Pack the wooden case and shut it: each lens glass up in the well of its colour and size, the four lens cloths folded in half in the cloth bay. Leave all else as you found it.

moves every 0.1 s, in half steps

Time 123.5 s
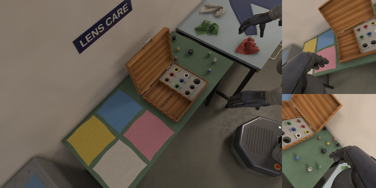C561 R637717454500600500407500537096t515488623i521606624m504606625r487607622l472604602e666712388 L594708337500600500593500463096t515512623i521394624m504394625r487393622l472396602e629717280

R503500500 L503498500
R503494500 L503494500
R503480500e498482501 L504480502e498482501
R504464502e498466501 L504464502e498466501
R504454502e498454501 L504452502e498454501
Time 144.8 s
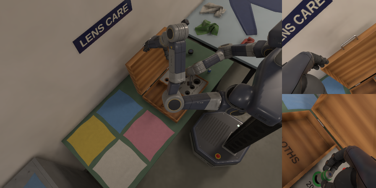C561 R532789420500600500407500536017t514531624i524563626m506562625r490543556l478542551e616759459 L499688406500600500575500434096t515512623i521394624m504394625r487393622l472396602e513697341

R503504503497500503500
R503506503494500502500
R501506502
R501504502
R503502500t502510497i499492497
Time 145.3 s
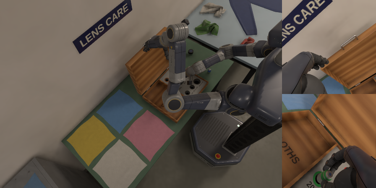C561 R531791421498600497407500536017t514531624i524563626m506562625r490543556l478542551e618761459 L499688406500600500575500434096t515512623i521394624m504394625r487393622l472396602e513697341

hold
R503500500
hold
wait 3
R503500500
R503504500
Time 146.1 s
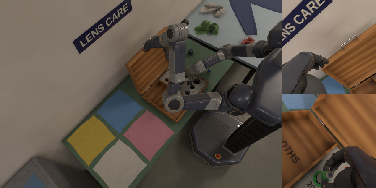C561 R531792421498600497407500536017t515530624i524562625m506562625r490543556l478542551e618761459 L499688406500600500575500434096t515512623i521394624m504394625r487393622l472396602e513697341

R503506500
R503506500
R502508499
R502508499
R504506499
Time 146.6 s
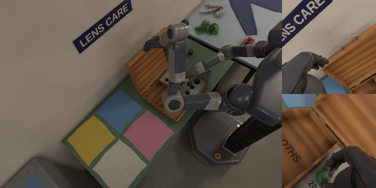C561 R531794421498600497407500536017t515530624i524562625m506562625r490543556l478542551e619762459 L499688406500600500575500434096t515512623i521394624m504394625r487393622l472396602e513697341

R503504500
R503502500
hold
R503500500
hold
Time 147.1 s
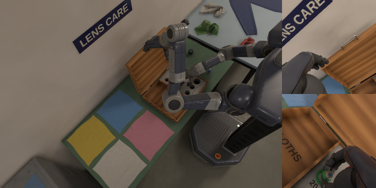C561 R531795421498600497407499536017t515530624i524562625m506562625r490543556l478542551e619762458 L499688406500600500575500434096t515512623i521394624m504394625r487393622l472396602e513697341

hold
hold
Rt501506499i499497499m500498500
Rt500501500i500499500m500499500
Rt500498500i500501500m500501500
Rt500497500i500503500m500503500
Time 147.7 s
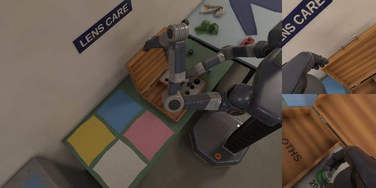C561 R531795421498600497407500536019t514528625i524563626m506562625r490543556l478542551e619762458 L499688406500600500575500434096t515512623i521394624m504394625r487393622l472396602e513697341

Rt500497500i500504500m500504500
Rt500493500i500508500m500508500r500499502l500499501
Rt500491500i500511500m500511500r500496504l500500503
Rr500499505l500499503
Rr500499503l501498506
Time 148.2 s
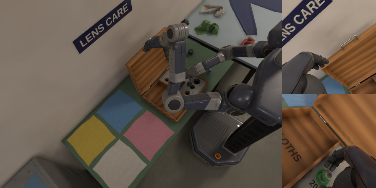C561 R531795421498600497407499536040t514519624i524575625m506574625r490540560l478541553e619762458 L499688406500600500575500434096t515512623i521394624m504394625r487393622l472396602e513697341

Rt501498500m500502500r500501504
Rl500500503
Rr500501503l500500502
Rr500500502
hold
Rr500499501
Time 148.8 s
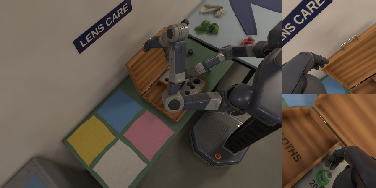C561 R531795421498600497407500536044t515517624i524576625m506576625r490540565l478539559e619762458 L499688406500600500575500434096t515512623i521394624m504394625r487393622l472396602e513697341

Rr500499501
hold
R503496500
R503490500
R503480500
R503470500e488484508
R503458500
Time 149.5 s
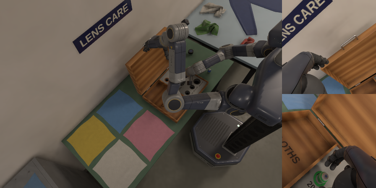C561 R531790421498600497407499536044t515517624i524576625m506576625r490540566l478539559e618761459 L499688406500600500575500434096t515512623i521394624m504394625r487393622l472396602e513697341

R503450500
R510446502
R521446509
R537458518
R555474527e532504525
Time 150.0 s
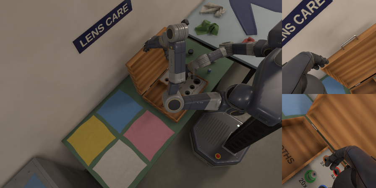C561 R535778423498600497407499536044t515517624i524576625m506576625r490540566l478539559e617757462 L499688406500600500575500434096t515512623i521394624m504394625r487393622l472396602e513697341

R570490532502500499500e550514528
R577498537e564522522
R580502537e573526516
R580504537502500499500e576526514
R580504537e579524508
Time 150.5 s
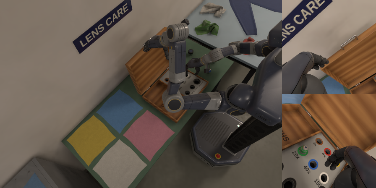C561 R558778433498600498407499536044t515517624i524576625m506576625r490540566l478539559e635763468 L499688406500600500575500434096t515512623i521394624m504394625r487393622l472396602e513697341

R578504538e582522503
R578504538502500499500e588520498
R580502537e590518491
R580502537e593514485
R580504537e598508479
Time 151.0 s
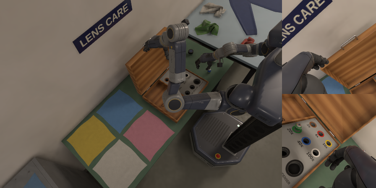C561 R579778443498600499407499536044t515517624i524576625m506576625r490540566l478539559e660769466 L499688406500600500575500434096t515512623i521394624m504394625r487393622l472396602e513697341

R577506537500502497500e598502476
R570512535503502497500
R558524527
R540536518
R523544512
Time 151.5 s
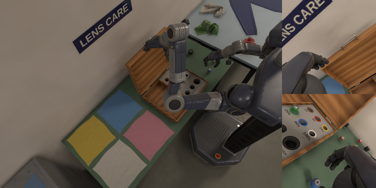C561 R594785451499600500407499537044t515517624i524576625m506576625r490540566l478539559e686768457 L500688406500600500575500434096t515512623i521394624m504394625r487393622l472396602e513697341

R512548505
R506548500
R503544500
R503538500
R502530499e511490504
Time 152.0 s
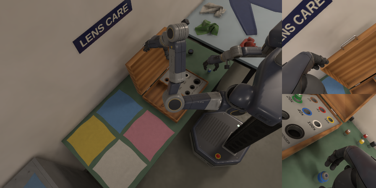C561 R595797451500600500407500537044t515517624i524576625m506576625r490540566l478539559e695765454 L499688406500600500575500434096t515512623i521394624m504394625r487393622l472396602e513697341

R502522499e506486513
R502514499e503486516
R502508499e501490513
hold
R502500499
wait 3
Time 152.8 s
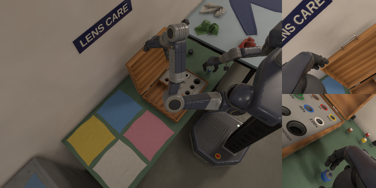C561 R595800451500600500407500537044t515517624i524576625m506576625r490540566l478539559e696762457 L499688406500600500575500434096t515512623i521394624m504394625r487393622l472396602e513697341

hold
R500500500
hold
R500500497
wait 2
Rt500504500i500496500m500496500
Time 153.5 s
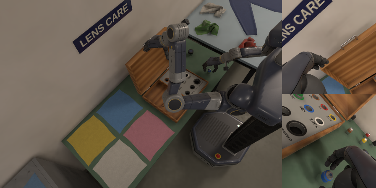C561 R594800451500600500407500537044t515517624i524576625m506576625r490540566l478539559e695763457 L499688406500600500575500434096t515512623i521394624m504394625r487393622l472396602e513697341

Rt500505500i500495500m500495500
Rt500505500i500495500m500495500
Rt500505500i500495500m500495500
Rt500504500i500495500m500495500
Rt500504500i500495500m500495500
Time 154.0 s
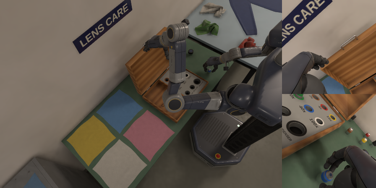C561 R594800451500600500407500537029t515524625i524569625m506569625r490540566l478539559e695763457 L499688406500600500575500434096t515512623i521394624m504394625r487393622l472396602e513697341

Rt500505500i500495500m500495500
Rt500505500i500495500m500495500
Rt500505500i500495500m500495500
Rt500502500i500494500m500495500
Ri499499499m500499499
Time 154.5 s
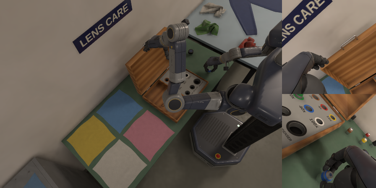C561 R594800451500600500407499537019t515528625i524562626m506562626r490540566l478539559e695763457 L499688406500600500575500434096t515512623i521394624m504394625r487393622l472396602e513697341

Rt500507498i499497499m500498499
Rt501512496i499496498m500497498r500500497l501500498
Rt501513496i499494498m500495498
Rr500500497l501501497
Ri499493498m499494498r500500497
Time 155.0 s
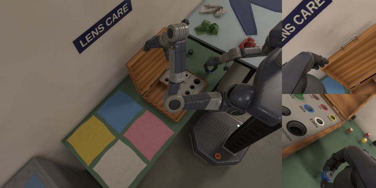C561 R594800451500600500407500537017t515530624i524562625m507562625r490540563l479540557e695763457 L499688406500600500575500434096t515512623i521394624m504394625r487393622l472396602e513697341

Rl500500498
Rr500500497l500500498
hold
Rr500501497l500501498
R502492499
R502484499
R502476499r500501498l500501498
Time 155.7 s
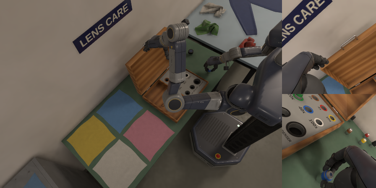C561 R594799451500600500407499537017t515530624i524562625m506562625r490541558l478541553e695763457 L499688406500600500575500434096t515512623i521394624m504394625r487393622l472396602e513697341

R502466499
R502454499
R502446499r499501499
R497440497
R489440494
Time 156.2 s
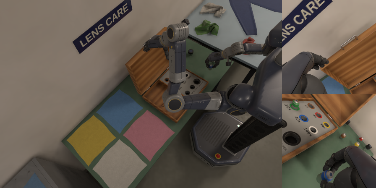C561 R594786451499600500407499537017t515530624i524562625m506562625r490542556l478542551e690764460 L499688406500600500575500434096t515512623i521394624m504394625r487393622l472396602e513697341

R474450488
R459462483
R442478479e401504536
R431492475500500500500e400496531
R425498472e402494524
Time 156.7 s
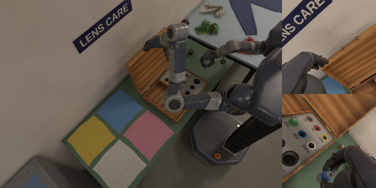C561 R581778447500600500407500537017t515530624i524562625m506562625r490542556l478542551e665766468 L499688406500600500575500434096t515512623i521394624m504394625r487393622l472396602e513697341

R426498469e404490517
R426498469e409486511
R423498469e415482505
R424498471e418480500
R427498471e422480496
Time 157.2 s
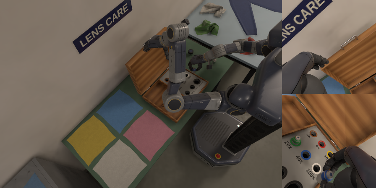C561 R562777440500600500407500537017t515530624i524562625m506562625r490542556l478542551e640762471 L499688406500600500575500434096t515512623i521394624m504394625r487393622l472396602e513697341

R431498472e430480492
R435498474498500501500e440480489
R448504479e455484488
R460512484
R474522491
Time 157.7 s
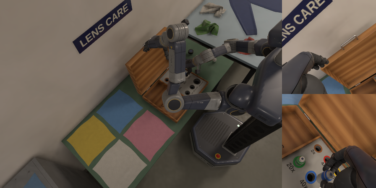C561 R543779433501600499407501537017t515530624i524562625m506562625r490542556l478542551e625757468 L499688406500600500575500434096t515512623i521394624m504394625r487393622l472396602e513697341

R488528495t500511497r500501500
R497532497
R502530499
R503526500
R503520500
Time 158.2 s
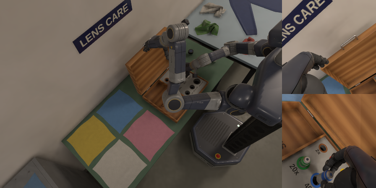C561 R541787432500600499407500537017t515530624i524562625m506562625r490543556l478542551e627761466 L499688406500600500575500434096t515512623i521394624m504394625r487393622l472396602e513697341

R503514500
R503510500
hold
hold
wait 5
R503498500
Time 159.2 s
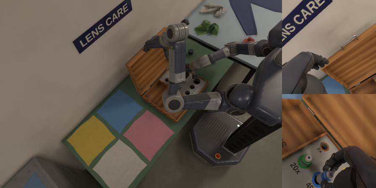C561 R541790432500600499407500537017t515530624i524562625m506562625r490543556l478542551e628762465 L499688406500600500575500434096t515512623i521394624m504394625r487393622l472396602e513697341

R504500499501500502500
R504502499503500503500
R504504499504500505500
R504506499
R502508499
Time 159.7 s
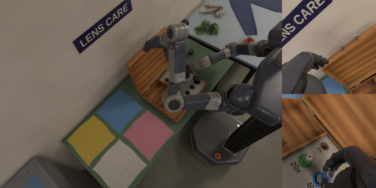C561 R541791432498600502407497537017t515530624i524562625m506562625r490543556l478542551e629763465 L499688406500600500575500434096t515512623i521394624m504394625r487393622l472396602e513697341

R502508499
R503506500
R503506500e501498504
R503506500
R503506500
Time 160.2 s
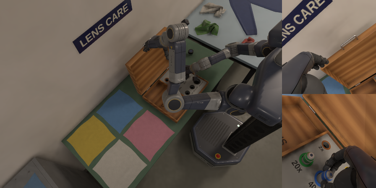C561 R541793432498600502407497537017t515530624i524562625m506562625r490543556l478542551e630763465 L499688406500600500575500434096t515512623i521394624m504394625r487393622l472396602e513697341

R503508500
R503506500
R503504500
hold
R502500499
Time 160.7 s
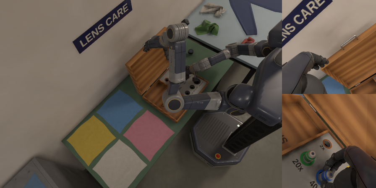C561 R541795432498600502407497537017t515530624i524562625m506562625r490543556l478542551e630764465 L499688406500600500575500434096t515512623i521394624m504394625r487393622l472396602e513697341

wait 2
R503498500
hold
R503500500t501508498i499495498m500495498
Rt500503499i500498499m500498499
Rt500499500i500501500m500501500
Rt500498500i500502500m500503500
